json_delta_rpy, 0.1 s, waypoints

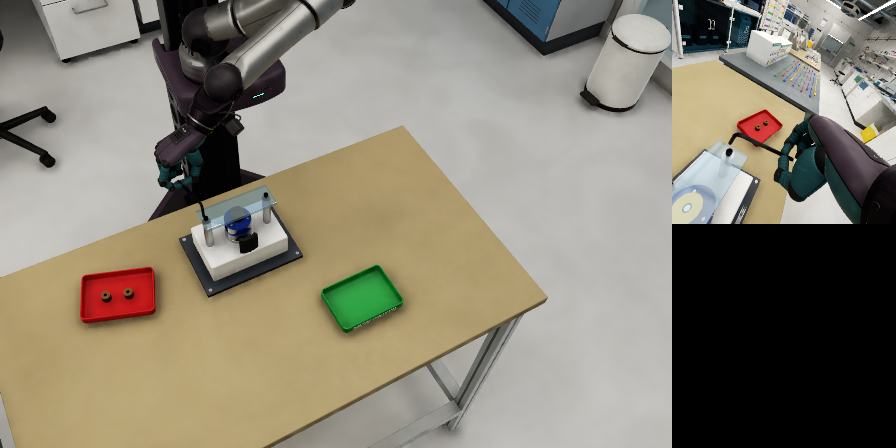R 442 -191 181, 22 -13 -97, 12 -98 16, 0, tips 18 37 106, 19 51 107, 7 45 62, -10 43 56, -22 42 51. Base. Camera 1347 -325 1255, -52 29 -80, 43 90 5

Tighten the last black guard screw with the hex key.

{"arm": {"position": {"x": -0.2, "y": -0.2, "z": 5.5}, "thumb": {"thumb_x": 2.1, "thumb_y": 10.2, "thumb_z": -4.7}, "index": {"index_x": 3.0, "index_y": -11.9, "index_z": -8.9}, "middle": {"middle_x": 0.0, "middle_y": -0.7, "middle_z": 0.9}, "ring": {"ring_x": -0.2, "ring_y": 0.3, "ring_z": -0.3}, "little": {"little_x": 0.4, "little_y": 0.0, "little_z": 0.1}}, "base": {"forward": 0.0, "left": 0.2, "turn_left": 0.1}}
